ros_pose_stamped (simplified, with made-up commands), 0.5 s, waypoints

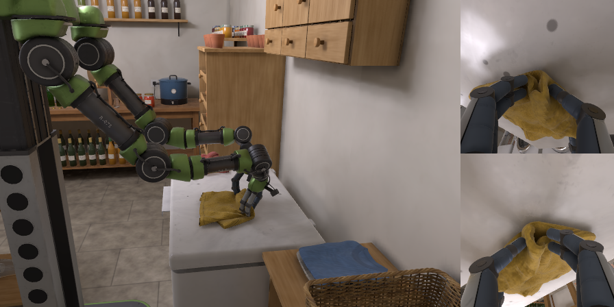R 642 -65 888, -26 6 -96, -65 -75 13, 31, tips 0 -25 145, 12 22 146, -12 23 147. L 640 73 888, -26 -6 -96, 69 -71 -14, 31, tips 0 25 145, 12 -23 146, -12 -23 146. Base. Camera 416 -1146 1484, 13 94 -32, 99 -14 1
right_pose: {position: {x: 0.6416, y: -0.0651, z: 0.8875}, orientation: {x: 0.926, y: -0.353, z: -0.135, w: 0.019}}
right_gripper: {position: 0.0305}
right_thumb: {thumb_x: 0.0000, thumb_y: -0.0248, thumb_z: 0.1453}
right_index: {index_x: 0.0115, index_y: 0.0224, index_z: 0.1464}
right_middle: {middle_x: -0.0115, middle_y: 0.0233, middle_z: 0.1465}
left_pose: {position: {x: 0.6396, y: 0.0727, z: 0.8883}, orientation: {x: -0.915, y: -0.381, z: 0.132, w: 0.020}}
left_gripper: {position: 0.0308}
left_thumb: {thumb_x: 0.0000, thumb_y: 0.0249, thumb_z: 0.1453}
left_index: {index_x: 0.0115, index_y: -0.0228, index_z: 0.1461}
left_middle: {middle_x: -0.0115, middle_y: -0.0233, middle_z: 0.1464}
base: {forward: 0.0000, left: 0.0000, turn_left: 0.000}

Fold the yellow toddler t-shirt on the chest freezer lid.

right_pose: {position: {x: 0.6517, y: -0.0675, z: 0.8874}, orientation: {x: 0.931, y: -0.353, z: -0.094, w: 0.004}}
right_gripper: {position: 0.0259}
right_thumb: {thumb_x: 0.0000, thumb_y: -0.0198, thumb_z: 0.1431}
right_index: {index_x: 0.0115, index_y: 0.0201, index_z: 0.1449}
right_middle: {middle_x: -0.0115, middle_y: 0.0201, middle_z: 0.1450}
left_pose: {position: {x: 0.6499, y: 0.0756, z: 0.8883}, orientation: {x: -0.920, y: -0.382, z: 0.091, w: 0.006}}
left_gripper: {position: 0.0223}
left_thumb: {thumb_x: 0.0000, thumb_y: 0.0205, thumb_z: 0.1433}
left_index: {index_x: 0.0115, index_y: -0.0214, index_z: 0.1451}
left_middle: {middle_x: -0.0115, middle_y: -0.0208, middle_z: 0.1453}
base: {forward: 0.0000, left: -0.0002, turn_left: 0.000}
